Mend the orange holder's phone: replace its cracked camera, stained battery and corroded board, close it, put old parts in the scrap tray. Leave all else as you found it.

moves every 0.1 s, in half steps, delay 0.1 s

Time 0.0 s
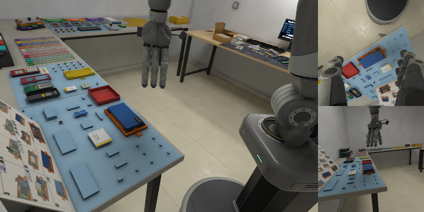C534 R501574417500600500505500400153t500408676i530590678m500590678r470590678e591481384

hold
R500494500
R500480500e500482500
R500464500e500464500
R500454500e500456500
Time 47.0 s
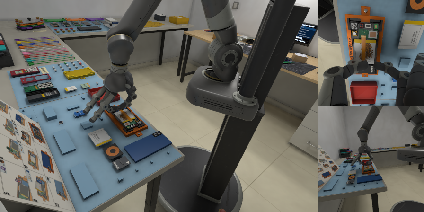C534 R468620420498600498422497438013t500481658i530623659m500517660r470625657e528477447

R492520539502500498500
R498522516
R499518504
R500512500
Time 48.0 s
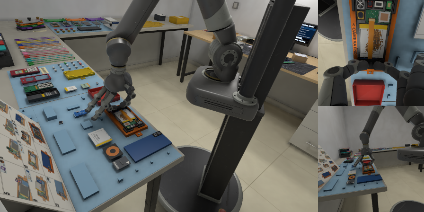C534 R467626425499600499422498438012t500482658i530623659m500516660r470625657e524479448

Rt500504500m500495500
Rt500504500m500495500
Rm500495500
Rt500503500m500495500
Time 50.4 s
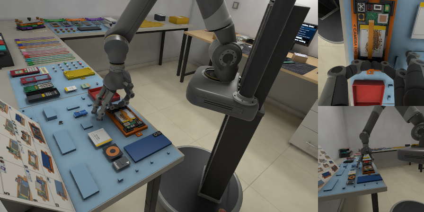C534 R467625425502600495421498438000t500488658i530602674m500509661r470599675e524479451

hold
Ri500498501
hold
R500498500t500517488m500472478
R500494500502500502500t500514490i500498500m500475482
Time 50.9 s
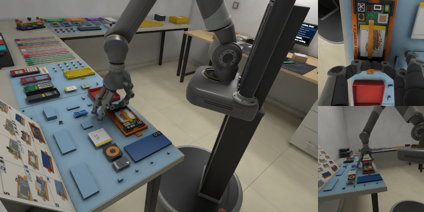C534 R467624425502600494421498438000t500488658i530600675m500509661r470599675e524479451

R500490500503500505500t500512491m500478484
R500482500505500505500t500511492i500498501m500480486
R500478500507500505500t500510493i500496502m500481487
Rm500482488
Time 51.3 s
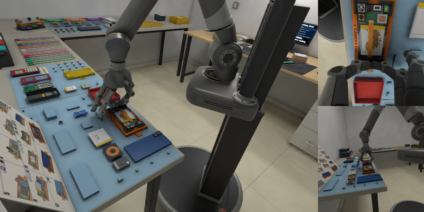C534 R467621425499600498422498438000t500488658i530597675m500509661r470599675e528477449

R502496500t500509494
Ri500499500m500483489
Rm500484489
R498498498t500508494
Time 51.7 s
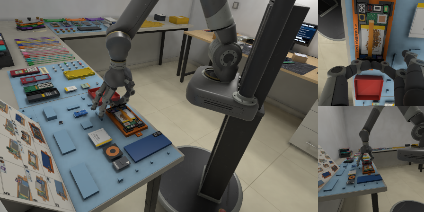C534 R467620425498600499422498438000t500488658i530594677m500509661r470599675e528477449

R489490490
R479480477
R458482454497500504500m500485490
R439492435495500507500
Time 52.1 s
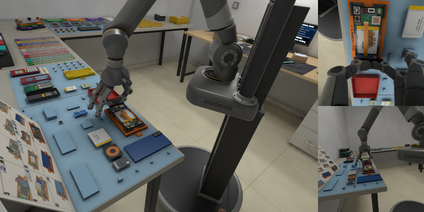C534 R462617419497600498422497438000t500488658i530594676m500509661r470599675e527477447

R427498427493500507500
R427502427493500507500
R433514430495500507500
R440530437495500507500
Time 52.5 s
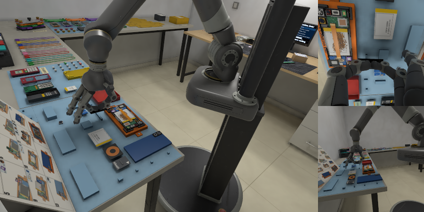C534 R446618404493600494422491438000t500488658i530594676m500509661r470599675e517485442

R461542460
R482544483
R496534497
R500524500
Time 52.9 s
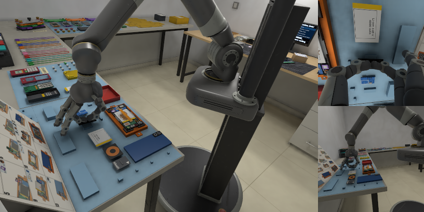C534 R440627398491599493422489438000t500488658i530594676m500509661r470599675e510491438

R500514500
R500510500
hold
hold
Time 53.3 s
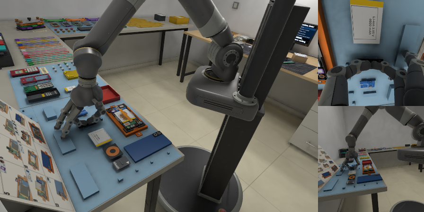C534 R440629398490599492422488438000t500488658i530594676m500509661r470599675e509492438

Rt500506496m500488493
R502500500t500502499m500496498
R502498500t500499500m500501500
R500496500t500498500m500502500
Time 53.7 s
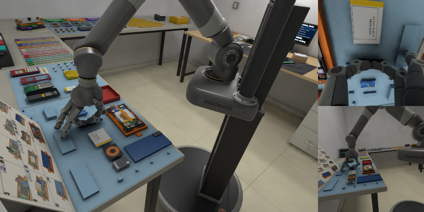C534 R440629398490599492422488439000t500488658i530594676m500509661r470599675e509492438

R500492502t500496500m500504500
R500488502t500493500i500507497m500508500r500506497
R500484500t500495500i500518490r500514491
R502480500i500520489r500514491
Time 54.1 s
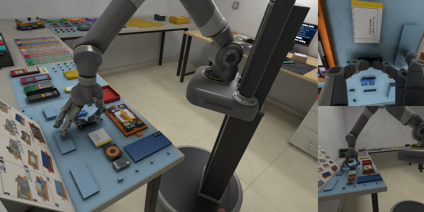C534 R440627398491599493422488439010t500482658i530602673m500515661r470605672e510491439

R511472510i500518488r500512492
R525468524500500498500i500513490m500500499r500512490
R544476543503500494500i500509493r500510492
R561488557505500493500i500506495
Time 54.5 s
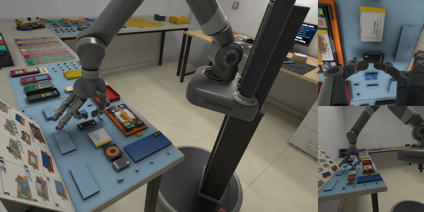C534 R446621403492599493422490438012t500481658i530621660m500517660r470621660e516485442

R570496564507500493500r500504497
R571500567507500493500r500501499
R568502564507500491500i500501499
R562506559507502491500
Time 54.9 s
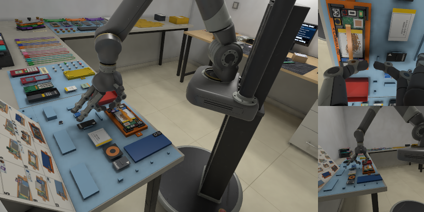C534 R461620417497600498422496438012t500481658i530624657m500517660r470624658e525479446

R546514545
R530522529503500496500
R512522512
R504520503
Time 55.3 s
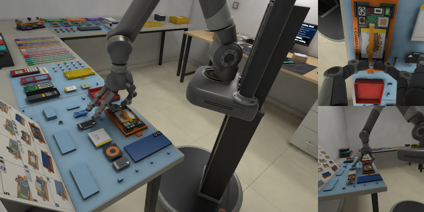C534 R469624424500600500421500438012t500481658i530625657m500517660r470624657e526478448

R500514498
R500508500
R500504500
hold
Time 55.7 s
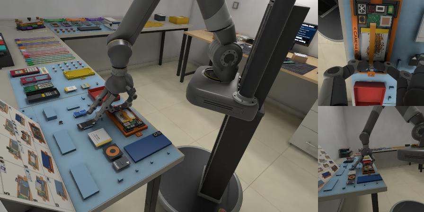C534 R469626424500600500421500438012t500481658i530625657m500517660r470624657e524479447

hold
Rt500505500m500495500
hold
Rm500495500
Rt500504500m500499500
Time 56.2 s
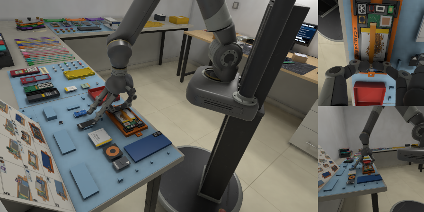C534 R469626424500600500421500438006t500484658i530625657m500513660r470624657e524479447

Rt500503498i500498502m500493497r500498502
Rt500507495i500493506m500486492r500494505
Rt500510493m500481488r500493506
Ri500492506r500492506
R500500500t500512493i500492506m500480488r500492506
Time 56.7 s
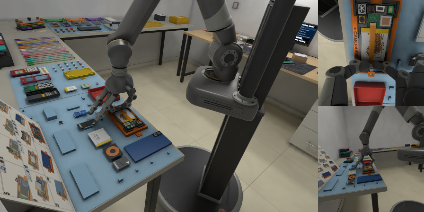C534 R469626424500600500421500438006t500485658i530619662m500513660r470619662e524479447

R500498500i500492506r500492506
Ri500492505r500492505
R500496500i500492505r500492505
Ri500492505r500492505
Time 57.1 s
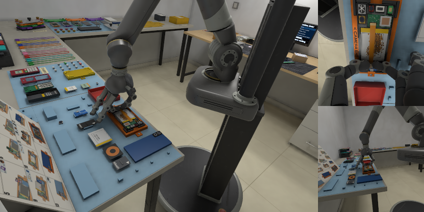C534 R469626424500600500421500438005t500485658i530609669m500513661r470609669e524479447

R500496500t500512492i500492505r500492505
Ri500493504r500493504
R500498500
hold
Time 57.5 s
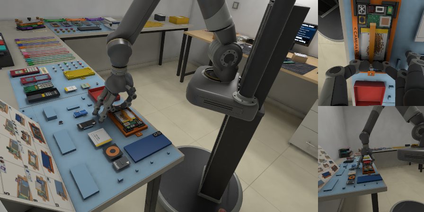C534 R469626424500600500421500438005t500485659i530600674m500513661r470600674e525479447

hold
Ri500498501r500498500
R500498500t500511492m500481488
R500492500t500511493m500482489r500498501
R500484500t500510493m500483489r500498501
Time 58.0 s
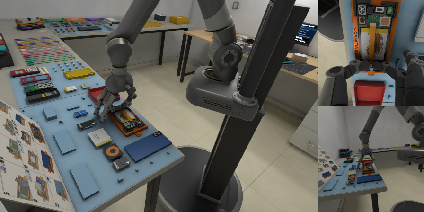C534 R469625424500600500421500438005t500485659i530598676m500513661r470597675e525478447

R500478500i500499500m500483490
R500480500t500510494m500484490
Ri500499500
R500498502t500509494i500498501
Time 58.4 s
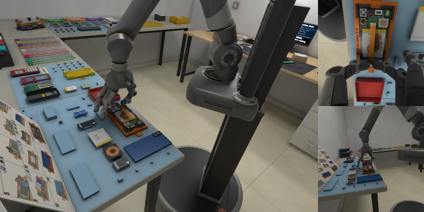C534 R469621424500600500421500438005t500485659i530596676m500513661r470595676e528477448

hold
hold
R488488500
R467478503
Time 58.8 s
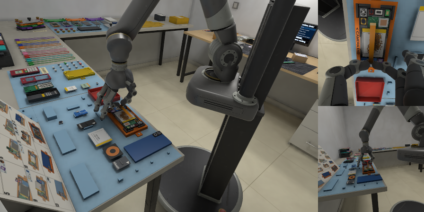C534 R468620424500600500421500438005t500485659i530595677m500513661r470595676e528477448

R436482507498500502500
R411492512495500505500
R397498512495500505500
R395500511495500505500
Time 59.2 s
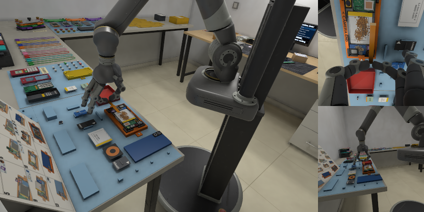C534 R450618426498600498421497438005t500485659i530594677m500513661r470595676e521481451

R395500511495500505500
R395500513497500506500
R397500514497500506500
R397500512495500507500
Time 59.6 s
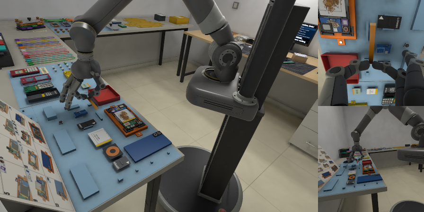C534 R427618429495600495422493438005t500485659i530594677m500513661r470595676e508491453

R395500511495500507500
R398504510497500508500
R408522509497500506500
R422540509497500506500
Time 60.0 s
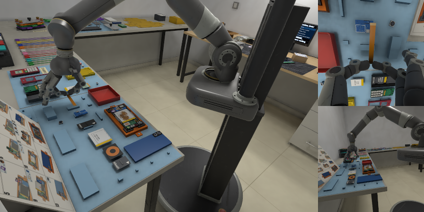C534 R405619432491599492422488438005t500485659i530594677m500513661r470595676e497505455

R452550507
R482550501
R496536497
R500522498
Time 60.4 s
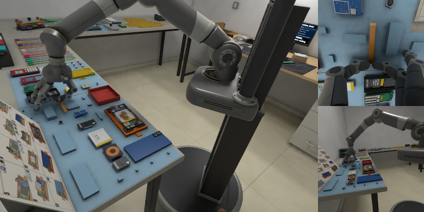C534 R398629433490599492422487439005t500485659i530594677m500513661r470595676e491514455

R502514500
R502510500
hold
R500502500
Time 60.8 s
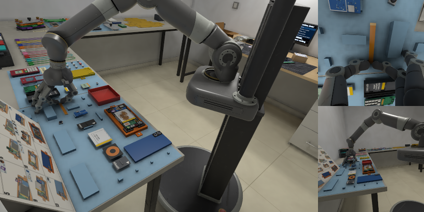C534 R399631433489599492422486439005t500485659i530595677m500513661r470595676e491515455

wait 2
Rt500505497m500492495
Rt500500499m500499500
Rt500498500m500501500
Rt500497500m500503500
